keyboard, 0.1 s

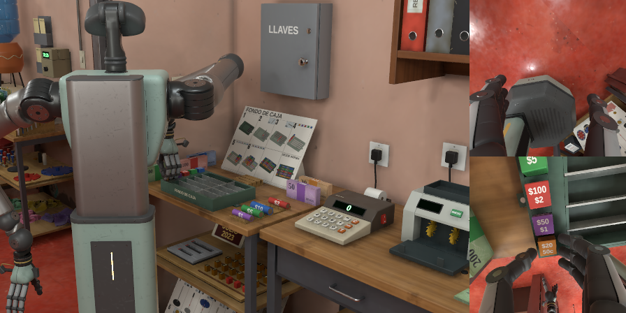R -266 653 2120, -1 100 -7, 61 -5 -79, 35, tips 0 -27 145, 23 25 147, 0 25 147, -23 24 146. L -727 1010 1778, 0 100 0, 23 0 97, 126, tips 0 76 145, 23 -74 147, 0 -74 147, -23 -74 147. Base. Camera 1518, 0 26 96, 100 0 0

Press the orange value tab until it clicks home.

R> r8 w1
